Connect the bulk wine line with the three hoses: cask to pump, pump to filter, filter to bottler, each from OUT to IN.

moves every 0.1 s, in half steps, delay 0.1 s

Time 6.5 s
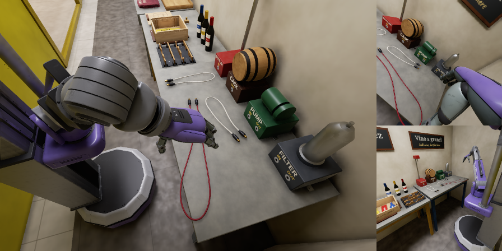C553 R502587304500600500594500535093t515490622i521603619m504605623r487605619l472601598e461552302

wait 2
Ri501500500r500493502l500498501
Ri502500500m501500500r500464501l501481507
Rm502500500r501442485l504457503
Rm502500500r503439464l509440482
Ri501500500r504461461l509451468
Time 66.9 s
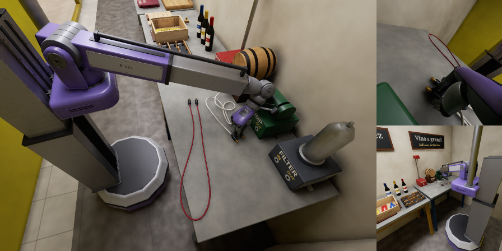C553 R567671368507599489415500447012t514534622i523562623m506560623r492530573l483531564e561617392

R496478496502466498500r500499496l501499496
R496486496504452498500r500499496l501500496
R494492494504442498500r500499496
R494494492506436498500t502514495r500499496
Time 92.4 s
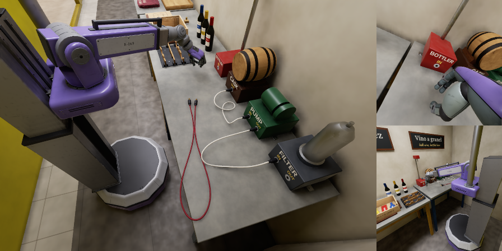C553 R519659489502600509599500485028t515526622i524569623m506569622r492531578l482532570e472604468

B491480500
B486470500
B483461500
B479453500
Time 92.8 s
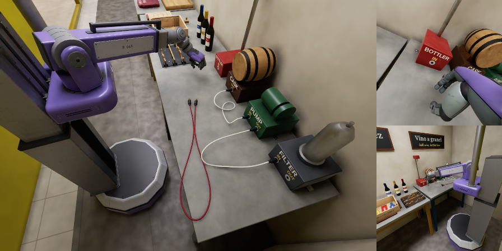C553 R518659481502600509599500485028t515526622i524569623m506569622r492531578l482532570e472604459

B476446500
B474442500
B473439500
B473439500
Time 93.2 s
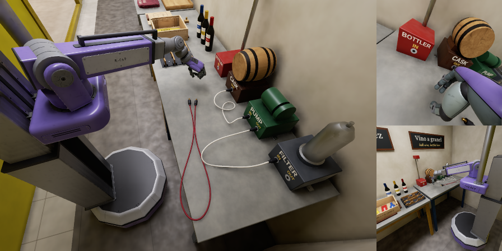C553 R517659457502600509599500485028t515526622i524569623m506569622r492531578l482532570e470604435

B473440500
B474442500
B477447500
B479453500
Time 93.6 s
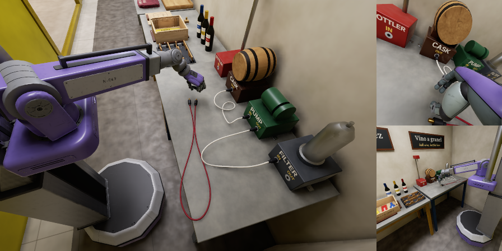C553 R515659429502600510599500485028t515526622i524569623m506569622r492531578l482532570e469604407

B482461500
B486470500
B492481501
B496491501
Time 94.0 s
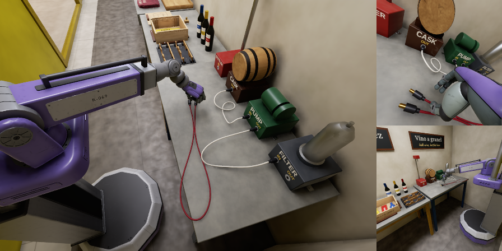C553 R513658409502600510599500485028t515526622i524569623m506569622r492531578l482532570e467604388

hold
hold
hold
hold
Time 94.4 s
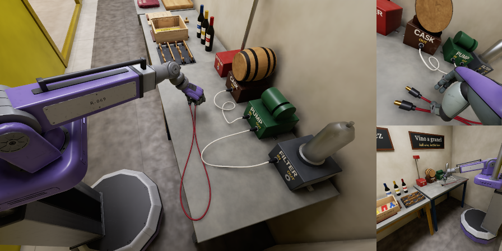C553 R513659408502600509599500486028t515526622i524569623m506569622r492531578l482532570e467604386

R502504508
R506512524
R511522542500498500500
R513530548
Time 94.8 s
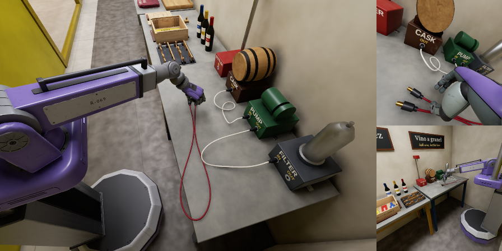C553 R514660410502600509599500486028t515526622i524569623m506569622r492531578l482532570e468605388

R509532540
R506530524502498500500
R502530508
R500530500
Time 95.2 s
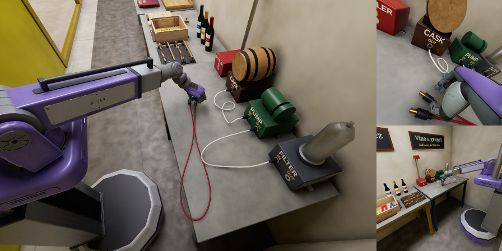C553 R516666418501600509599500487028t515526622i524569623m506569622r492531578l482532570e470610395

R498526498500500500500
R498524498
R500514498
hold
